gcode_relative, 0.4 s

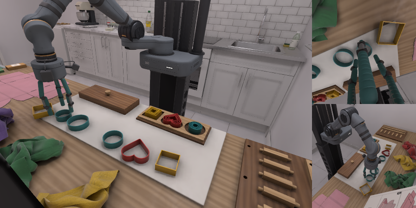R 574 -176 58, -1 1 -100, 34 -94 -1, 71. Camera 902 440 437, -76 -41 -50, -49 87 4

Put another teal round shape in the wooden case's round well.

G91 G1 X-0.5 Y-0.9 Z-6.0 A0.1 B-0.2 C0.0 S70.1
